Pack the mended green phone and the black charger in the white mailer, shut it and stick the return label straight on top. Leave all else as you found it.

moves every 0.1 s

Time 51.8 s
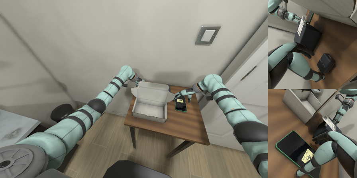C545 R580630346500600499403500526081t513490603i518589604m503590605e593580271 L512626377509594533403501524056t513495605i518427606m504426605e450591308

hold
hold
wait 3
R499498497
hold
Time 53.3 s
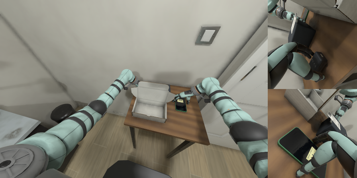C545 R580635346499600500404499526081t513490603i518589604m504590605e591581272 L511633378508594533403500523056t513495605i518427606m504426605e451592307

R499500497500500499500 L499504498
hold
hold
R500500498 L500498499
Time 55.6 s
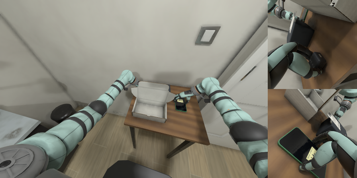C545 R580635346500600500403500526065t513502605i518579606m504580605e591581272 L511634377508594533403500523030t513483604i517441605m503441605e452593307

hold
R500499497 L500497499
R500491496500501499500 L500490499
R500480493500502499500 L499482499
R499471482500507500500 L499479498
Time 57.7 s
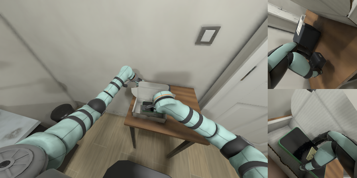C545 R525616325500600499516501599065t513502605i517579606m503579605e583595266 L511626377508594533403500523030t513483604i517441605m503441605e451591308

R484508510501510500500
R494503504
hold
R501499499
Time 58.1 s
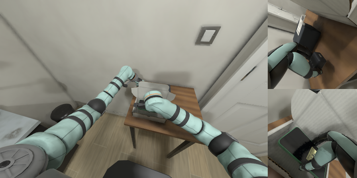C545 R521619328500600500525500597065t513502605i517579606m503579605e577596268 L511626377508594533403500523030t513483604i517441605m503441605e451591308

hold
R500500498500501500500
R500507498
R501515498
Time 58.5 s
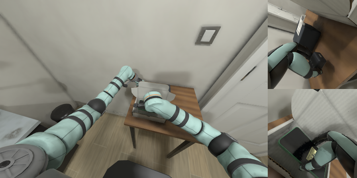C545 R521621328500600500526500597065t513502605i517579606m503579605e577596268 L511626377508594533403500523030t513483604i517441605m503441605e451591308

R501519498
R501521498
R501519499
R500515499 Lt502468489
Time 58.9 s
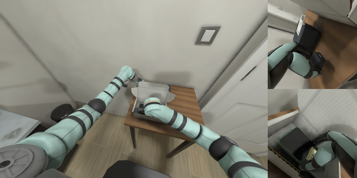C545 R521630328500600500526500597065t513502605i517579606m503579605e578599266 L511626377508594533403500523030t513483604i517441605m503441605e451591308

R500511499
R500507498
R501503498 Lt502470490i500521493
Lt502471490i500520493m501511496
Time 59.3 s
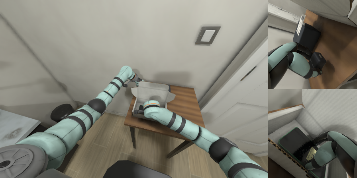C545 R521634328500600500526500597065t513502605i517579606m504579605e578600265 L511626377508594533403500523030t512483604i518441605m503441605e451591308

Lt502472491i499519494
Li498518494
R500500499t501525498i500482500m500491499 L499496499t502473491
Rt500509500i500494500m500497500 L494486498500497500500
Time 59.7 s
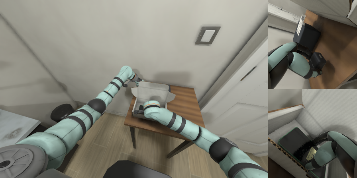C545 R521634328500600500526500597065t513501605i518579606m504579605e578600265 L511626378508594533403500523030t512483604i517441605m504441605e451591308

Rt500499500i500501500m500501500 L487473496500493500500
Ri500502500 L479460494500489499500t503469489i500520493
R500497499t500499500i500502500m500503500 L475452492499486499500t504468489i500521493m500512496
R500486499t500499500i500502500m500503500e501494505 L473449488498483499500t504467488
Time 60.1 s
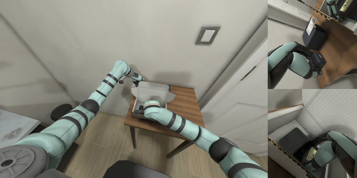C545 R521634328500600500526500597070t513499605i518581605m504581605e578600265 L503610375503594534400501508030t512484604i519441605m504441605e441592308

R501472499t500498500i500503500m500504500 L473449482497480498500
R501461498500499500500t500497500i500502500 L476452473497476498500e473495498
R504456495500497500500i500501500 L480457465497473498500
R515457484502489503500t500498500 L487467458497471499500
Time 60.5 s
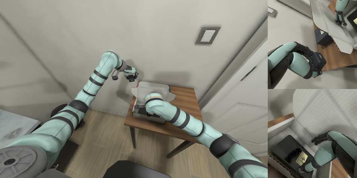C545 R522619328500600500524500597076t512496605i518584605m504585605e579596267 L492590365495595531404503473030t512484604i519442605m504441605e428590307

R527460475504480506500i500501500 L496479452496470500500
R536465476504475507500 L508492448497470501500e494490504
R539468483503473507500 L516504447499471502500t505467488e506489508
R541472491504472508500 L523518452500472503500e518489512
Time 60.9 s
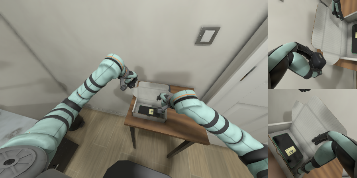C545 R535604319489599504490495599078t512494605i518585605m504585605e600592258 L493587343482596523425502433030t512483604i519442605m504441605e423585309

R544475498505472508500 L529529459500473504500e530486515
R549477506507473508500e529495467 L534537470500475503500e536477518
R551480515509474508500e517498477 L535541481501477502500e539470517
R538486527509476507500e501499499 L531542492500480501500e540483510
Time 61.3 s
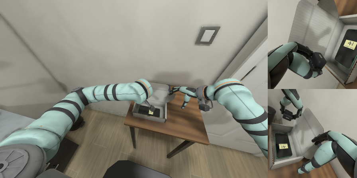C545 R555594322476597507451482585078t512494605i518585605m504585605e613590245 L507603330469594515456500410030t512484604i519442605m504441605e438576316

R520492536508479506500 L527539499500484500500t506467488e538503500
R504496533506486504500 L520531502500488500500
R496498523503492501500 L512520502500492499500
R495498510502497500500 L505508499
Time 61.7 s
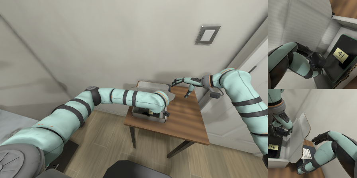C545 R559592335467594508435471570078t512494605i518585605m504585605e608588253 L516617330466593509474500403030t514484604i519441605m504441605e451577315

L501501497
hold
hold
hold
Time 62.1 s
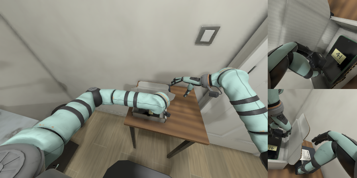C545 R559592336467594509435470570078t512494605i518585605m504585605e607589254 L516618330467594509474500403030t515484604i519441605m504441605e451578315

R499499500
R499499501 L499498500
R499499501 L499498500
hold
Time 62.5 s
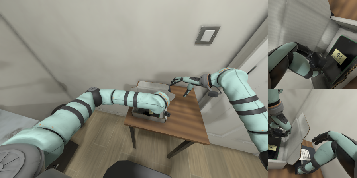C545 R559592336467594509435471570078t512494605i518585605m504585605e607589254 L516618330467594509474500403030t515484604i519441605m504441605e451578315

hold
L499508499
L499519498
L499522498
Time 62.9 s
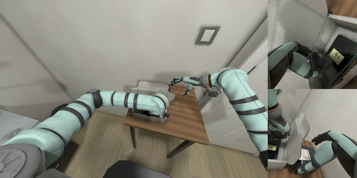C545 R559592336467594509435471570078t512494605i518585605m504585605e607589254 L516622330467594509475500403030t515484604i519441605m504441605e451581314

L499521498500500499500
L499516499
L499510499
L499504499
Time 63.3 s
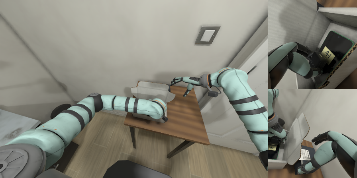C545 R559592336467594509435471570078t512494605i518585605m504585605e607589254 L516630330467594509475500403030t515484604i519441605m504441605e450585312

hold
hold
Lt502474492i498516495m500509497
Lt500491499i499506499m500503499
Lt500501500i500499500m500499500
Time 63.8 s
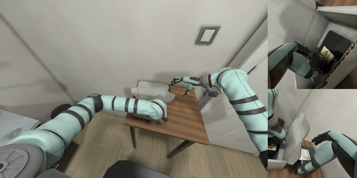C545 R559592336467594509435471570078t512494605i518585605m504585605e607589254 L516630330467594509475500403031t515484605i519441605m504441605e450585312

Lt500501500i501499500
Lt500501500i501498500m500498500
Lt500501500i500498500m500498500
Lt500504500i500495500m500494500
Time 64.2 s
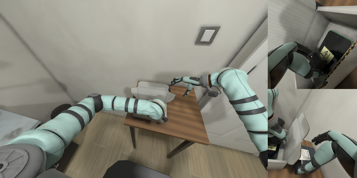C545 R559592336467594509435471570078t512494605i518585605m504585605e607589254 L516630330467594509475500403036t514487605i520438606m504439605e450585312

Lt499506500i499492500m500492500
Lt499504500m499493500
Lt499502500i499496500
hold
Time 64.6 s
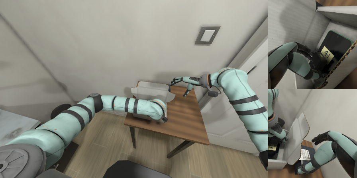C545 R559592336467594509435471570078t512494605i518585605m504585605e607589254 L516630330467594509475500403048t513492605i518431606m503431605e450585312

Lt499500500
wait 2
L499497499
L499485499
L499471499
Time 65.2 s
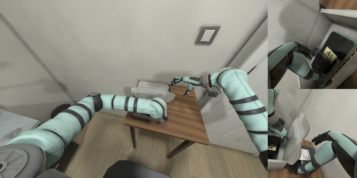C545 R559592336467594509435471570078t512494605i518585605m504585605e607589254 L516626330467594509475500403048t513492605i518431606m503430605e450584312

L495461498499504498500
L490455497498508495500
L482456497496515491500
L476460498494521487500
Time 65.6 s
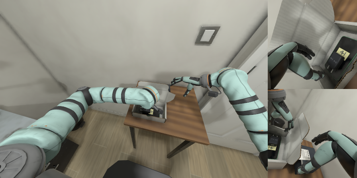C545 R559592336467594509435470570078t512494605i518585605m504585605e607589254 L511608329479597509458499409048t513492605i518431606m503430605e440577315

L473466501494523484500
L472471505494523483500
L472475509494524484500
L471478514495524484500e448505473
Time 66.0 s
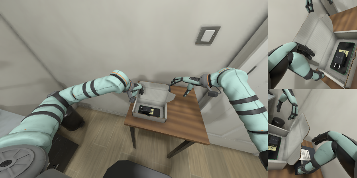C545 R559592337467594509435471570078t512494605i518585605m504585605e607589254 L501597332505600502430505429048t513492605i518431606m503430605e414576309

L471481521497525484500e458508472
L472484529499525485500e472507478
L479490537501524486500e492510490
L488496541501522487500e511513502
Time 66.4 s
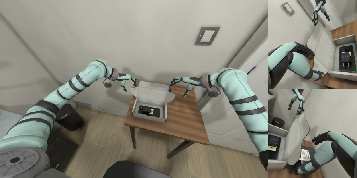C545 R559592337467594509435471570078t512494605i518585605m504585605e608589254 L491592346526596495411522459048t513492605i518431606m503430605e402579301

L497499534501516490500
L503500522501510494500
L503500510500505497500
R500498498
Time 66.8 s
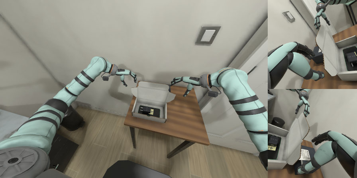C545 R559592336467594509435471570078t512494605i518585605m504585605e607589254 L492592354533594490409530472048t513492605i518431606m503430605e408582303

L500498498
hold
hold
hold
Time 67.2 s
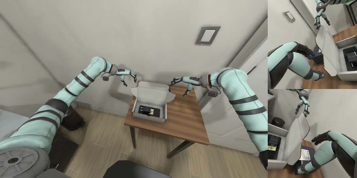C545 R559592337467594509435471570078t512494605i518585605m504585605e607589254 L492592354533594491409530472048t513492605i518431606m503430605e409582303

hold
L501498499
hold
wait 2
Lt514489500i499508500m500511500
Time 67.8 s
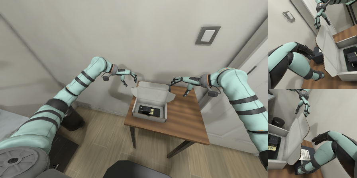C545 R559592337467594509435471570078t512494605i518585605m504585605e607589254 L492592354533594491409530472048t513492605i518431606m503430605e409582303

Lt513483501m499510501
Lt512482499m500515495
Lt507482498m501515495
Lm501515494
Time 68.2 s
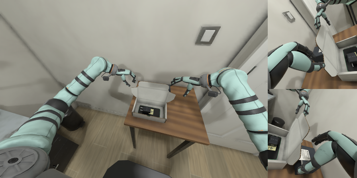C545 R559592337467594509435471570078t512494605i518585605m504585605e607589254 L492592354533594491409530472017t527473605i517438606m503447602e409582303

Lm501513492
Lm500513491
Lm500511492
hold
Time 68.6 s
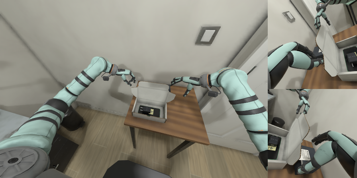C545 R559592337467594509435471570078t512494605i518585605m504585605e607589254 L492592354533594491409530472002t530466604i517438606m504464593e409582303

hold
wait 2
L500498498
hold
hold
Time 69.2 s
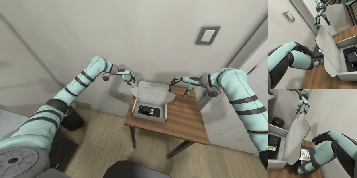C545 R559592337467594509435471570078t512494605i518585605m504585605e607589254 L492592354533594491409530472000t530466604i517438606m504467590e409582303

hold
Rt515511500i500495501m500487501
Rt516520501i500485502m500485501
Rt513528500m499491503
Rt506525499i500488501m500484497
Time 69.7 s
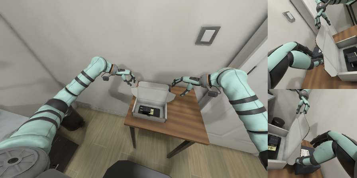C545 R559592337467594509435471570048t527512606i518573607m503572607e607589254 L492592354533594491409530472000t530466604i517438606m504467590e409582303

Rt502522498i500492500m500484497
Rt501514498i500495499m500484496
Ri500497499m500485494
Ri500497499m501486493
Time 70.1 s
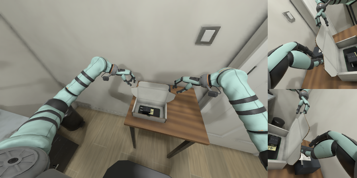C545 R559592337467594509435471570013t529533604i518565607m503553602e607589254 L492592354533594491409530472000t530466604i517438606m504467590e409582303

Ri500496498m501487492
Ri500497499m501489494
Rm500490494
Rm500492495
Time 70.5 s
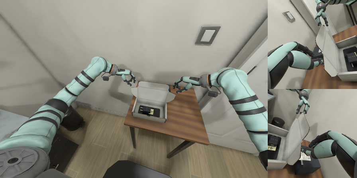C545 R559592337467594509435471570002t529535603i518561605m504537593e607589254 L492592354533594491409530472000t530466604i517438606m504467590e409582303

Rm500495497
hold
R500498498
hold
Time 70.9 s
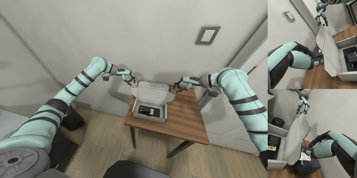C545 R559592336467594509435471570000t530535603i518561605m504533590e607589254 L492592354533594491409530472000t530466604i517438606m504467590e409582303

R501498498
hold
hold
hold
R493504500500499500500 L506505497501500500500
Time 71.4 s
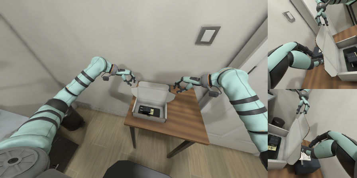C545 R559592336467594509435471570000t530535603i518561605m504533590e608589254 L492592354533594491409530472000t530466604i517438606m504467590e409582303

R487510501 L512512495
R486512501 L513514495
R487511501 L512513496
R488511501500499500500 L511513496
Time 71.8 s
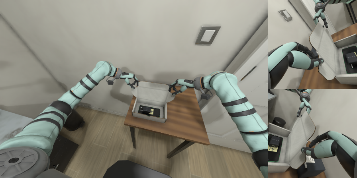C545 R554597337467594508434471569000t530535603i518561605m504533590e604592255 L497598352533594491409530472000t530466604i517438606m504467590e412586303

R490511501 L511512495
R490511501500500500500 L510511496500498501500
R490511501499502500500 L508509497499495501500
R494507500497508501500 L503505497496488501500
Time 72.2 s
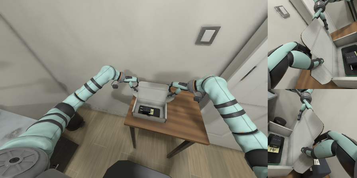C545 R549603338467594508434471570000t530535603i518561605m504533590e601594255 L502603351533594492410529468000t530466604i517438606m504467590e414589302

R499502499495515501500 L499501498493481501500
R501499497494519502500 L498498498492478502500
R502498497494521502500e500504495 L497497498493478502500
R502498497493521502500 L498498498493478502500e498500498
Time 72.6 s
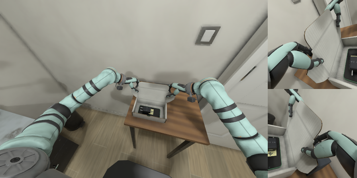C545 R549604338467594508456477587000t530535603i518561605m504533590e602596253 L501604351533594491423521439000t530466604i517438606m504467591e410588301

R501499497493520502500 L498499498493478502500m501501500
R501499497493520501500 L498499497492478502500t499499499m501502499
R501499496493521501500t499501499m500499499 L498499496492478502500t500498498
R501499496493521502500t501502498m500498499 L498498496493478502500t501496497m501503498
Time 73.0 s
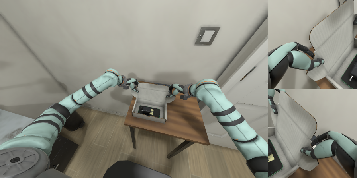C545 R550604337467594508486487598002t530533604i518561605m504534591e602596252 L500605350533594491448510415003t531468603i517438606m505467591e410588301

R501498496493520502500t501504497m500497498 L498498496493478502500t501493497m500504497
R500498496493520502500t501507497m500496497 L499499496492478502500t500490496m499505495
R500499496493521502500t500511497m500495496 L500499495492478502500t500486496
R499499495493521502500 L502499494493480502500
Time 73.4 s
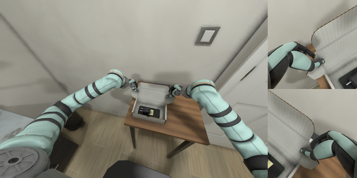C545 R550605336467594508517498599004t532531603i518561605m504534591e600596254 L499605349533594491478499402002t532467603i517438606m504467591e413586304

R497499495493520501500 L505499493495483501500
R494499496494517501500 L508499492497491501500
R490500497495513501500 L511499492
R488500498497507501500 L512500493500501500500
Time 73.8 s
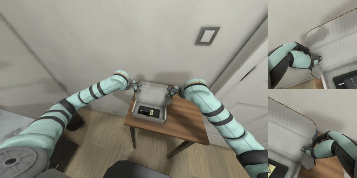C545 R548605335467594508541506591000t530537602i518561605m504532590e596596258 L502605346533594492493494400000t531459601i517438606m504470588e418586306

R487500499499501500500 L511500495500503499500t497512504m501497504
R488500499500498500500 L507499496t498520506m500493507
R489499500501497500500t499492503m500503502 L503499497500501500500t497517505m499490509
Rt499486504m500506504 L497499500500501500500t499502501m498490508
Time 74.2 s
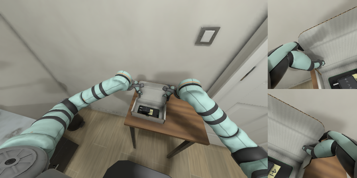C545 R544605335468594508541506591000t531539602i518561605m504530588e594596260 L505605346533594492491494401009t529473605i517437606m505466592e419586307

Rm500508506 L491499501500502500500t500493498i501503499m499493505
R503499498t499498500m499507506 L490499502502507499500t501491497i501506498m500498501
R509498497500498500500t499505499 L491498503504511499500t501488495i500509498m500504496
R510498497502493500500t500506499m500499501 L493497502505513499500t500490496m499508492
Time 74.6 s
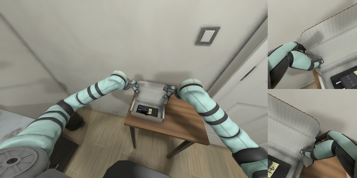C545 R546605334467594508540506592007t529530604i518561605m504538595e595596259 L501605347533594492482498402001t530465603i519439605m504463594e415586304

R510498497504489499500t500504499m501493496 L494498501505513499500t500498500i500505499m499510490
R508497497505488499500m501494495 L496498500504512499500t500503502m500509491
R507497498505487499500 L496498500503511499500t500505502m501501499
R506498499504487499500e506503492 L497498500502507499500m501496504
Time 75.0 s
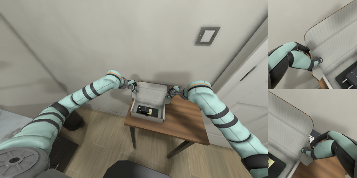C545 R549605334467594508523499597000t529534603i518561605m505533590e600596254 L498605348533594491464504407000t530463603i519444604m504473584e410586302

R505498499504489499500t500501500 L499498500m501495506
R503499498502494500500t501501500 Lm500496504
R501498498501498500500t501502499 Lm500498502
R500498499
